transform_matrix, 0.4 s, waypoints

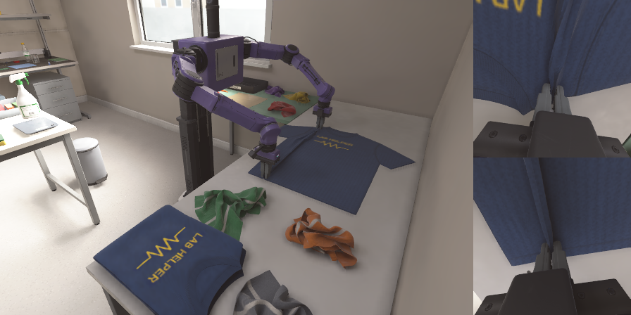R 523 -308 795, 0 0 -100, 100 -6 0, 7. L 564 313 795, 0 0 -100, -100 6 0, 9. Base. Camera 908 -1155 1416, -46 73 -50, 85 53 0
right matrix: 0.058 0.998 0.001 0.523 0.998 -0.058 0.002 -0.308 0.002 0.001 -1.000 0.795; gripper: 0.007
left matrix: -0.061 -0.998 -0.001 0.564 -0.998 0.061 -0.004 0.313 0.004 0.001 -1.000 0.795; gripper: 0.009
base: 0.000 0.000 0.000

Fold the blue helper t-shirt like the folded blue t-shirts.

right matrix: 0.058 0.998 0.000 0.523 0.998 -0.058 0.002 -0.308 0.002 -0.001 -1.000 0.802; gripper: 0.008
left matrix: -0.061 -0.998 -0.004 0.564 -0.998 0.061 -0.003 0.314 0.003 0.004 -1.000 0.801; gripper: 0.008
